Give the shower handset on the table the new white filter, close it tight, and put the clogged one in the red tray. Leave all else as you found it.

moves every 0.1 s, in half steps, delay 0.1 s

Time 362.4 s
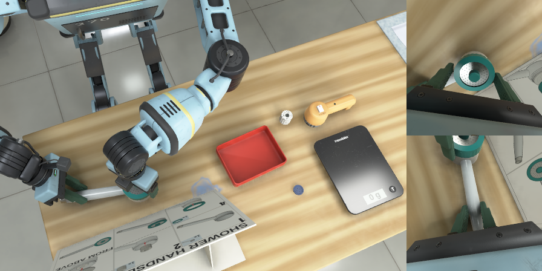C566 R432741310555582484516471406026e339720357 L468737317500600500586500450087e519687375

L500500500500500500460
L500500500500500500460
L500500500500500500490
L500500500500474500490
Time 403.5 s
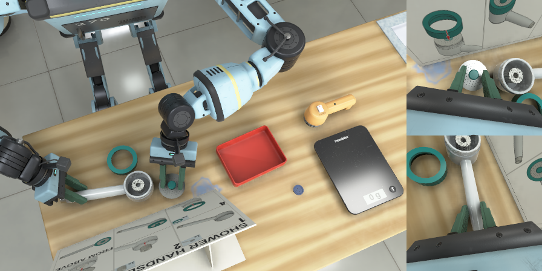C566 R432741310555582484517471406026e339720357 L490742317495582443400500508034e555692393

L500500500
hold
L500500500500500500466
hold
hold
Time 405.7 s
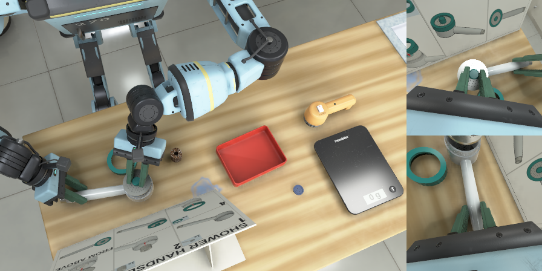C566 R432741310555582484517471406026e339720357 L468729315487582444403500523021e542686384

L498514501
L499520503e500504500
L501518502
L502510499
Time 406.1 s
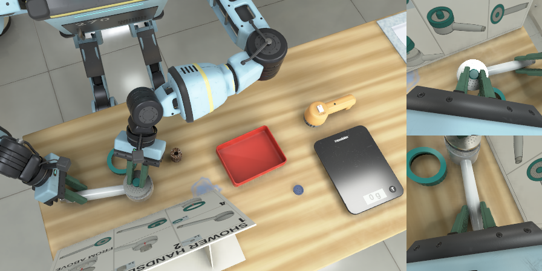C566 R432741310555582484516471406026e339720357 L468733316487582444403500523020e542687383

hold
hold
L500500500500500500540
L500498500500500500540
L500494500500500500540
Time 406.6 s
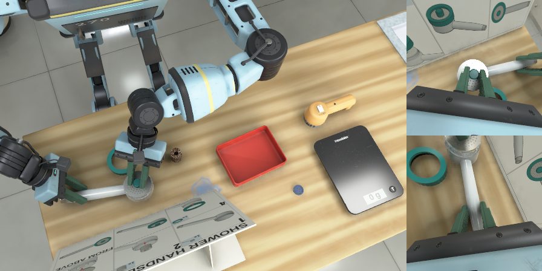C566 R432741310555582484516471406026e339720357 L468733316487582444403500523023e542687384

L500490500500500500540
L498480501500500500540
L499472503503498501500
L494476516517482508500
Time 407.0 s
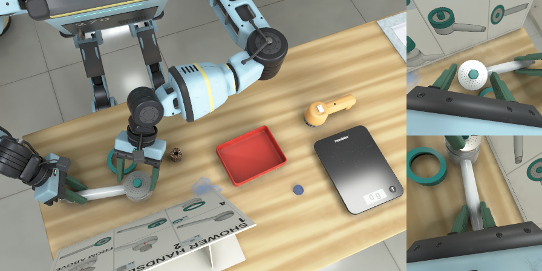C566 R432741310555582484516471406026e339720357 L468731316487582444403500523080e542686384

L490486531533464514500
L483498543540452515500
L476506548543446513500
L471518551544444510500e451500479
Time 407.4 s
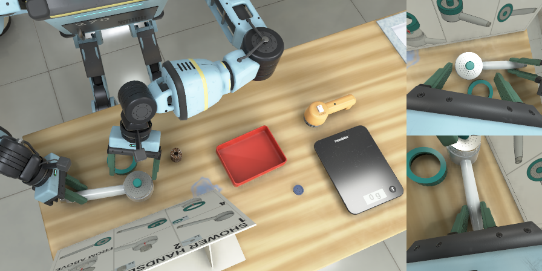C566 R432741310555582484516471406026e339720357 L465728323491592461401488494092e536684380

L469528547543444507500
L471534542538446502500
L473538537533452500500
L478534528528460498500
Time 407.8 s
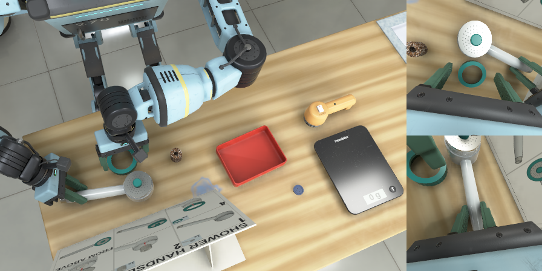C566 R432741310555582484516471406026e339720357 L459733332497599485411490456092e528686377

L485530520521468497500
L492518510512482497500
hold
hold
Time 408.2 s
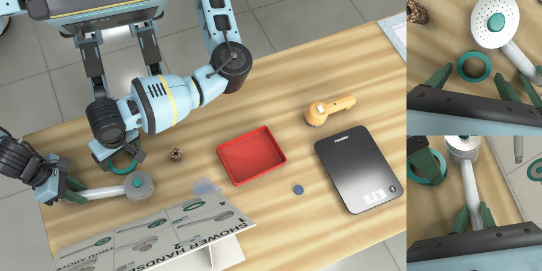C566 R432741310555582484517471406026e339720357 L456739336500600500424500435092e521689375

hold
L501516497
L501532497
L502534499
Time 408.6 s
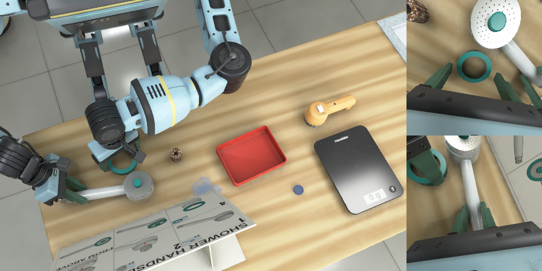C566 R432741310555582484516471406026e339720357 L456740336500600500424500435092e521690375

L502526499
L500516500
hold
hold
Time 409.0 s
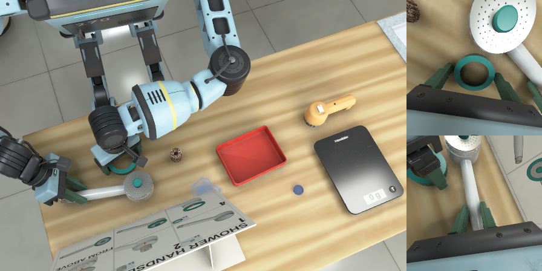C566 R432741310555582484516471406026e339720357 L456746336500600500424500436092e521693376

L500500500498500501460
L500500500498500501460
L500500500500500500460
L500500500500500500490
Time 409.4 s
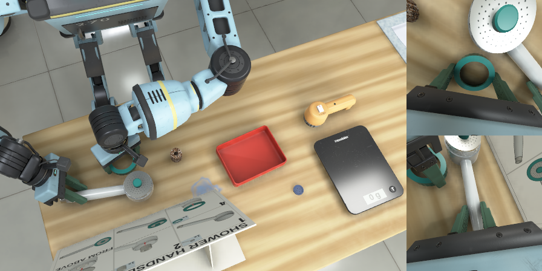C566 R432741310555582484517471406026e339720357 L456746336500600499424499435079e521693376

L500496500500500500490
L500476500500500500490
L500454500500496500500
L499436498500478500500
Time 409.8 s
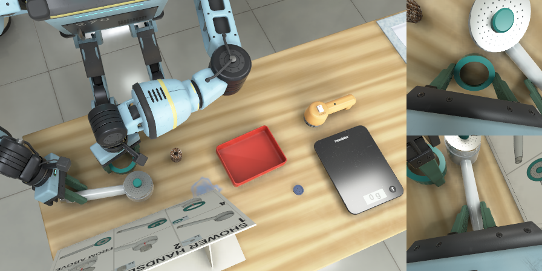C566 R432741310555582485517471406026e339720357 L456743336500600499424499435079e521692375

L501432493500456500500
L510440478500442500500
L519454465500436500500
L528474456503436501500
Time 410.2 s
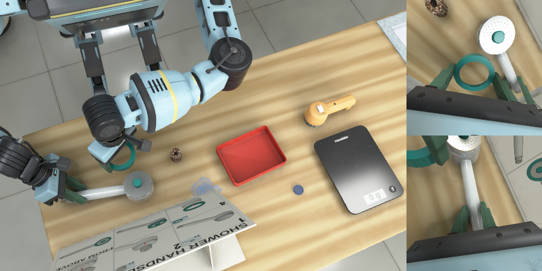C566 R432741310555582484516471406026e339720357 L457729333500600499450499414079e521685375

L536488448501436502500
L537500447500438500500
L535504451499440498500
L528506461499448498500
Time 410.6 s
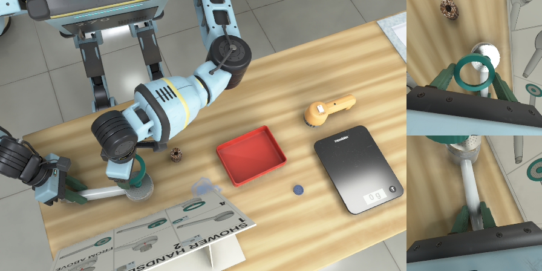C566 R432741310555582484517471406026e339720357 L465727322500600500495500400079e520683375

L520508471498460501500
L510518484498476501500
L504526494
L500518500
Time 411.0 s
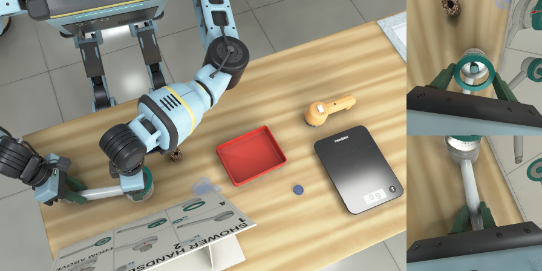C566 R432741310555582484517471406026e339720357 L468730317500600500520500402079e519684374

L500506500
hold
hold
L498510501
L498520501
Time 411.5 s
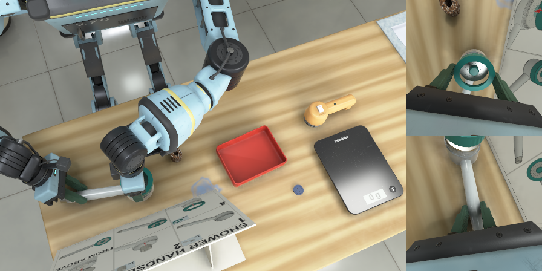C566 R432741310555582484517471406026e339720357 L468732317500600500520500402079e519685374

L500524500
L500520500500502500500
L500512500500508500500
L500504500500518500500
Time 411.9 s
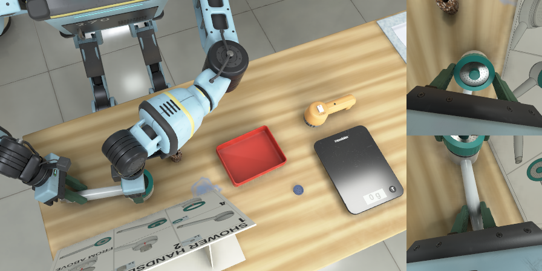C566 R432741310555582484516471406026e339720357 L468736317500600500519500402079e519687375

L500502500500538500500
L500504500500560500500
L500504500500586500500
L500504500500606500500
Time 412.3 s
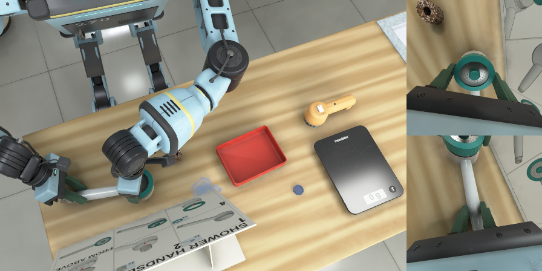C566 R432741310555582484516471406026e339720357 L468736317500600500485500401079e519687375

L500504500499616498500
L500504500499618498500
L500504500499618498500
L500504500501618497500
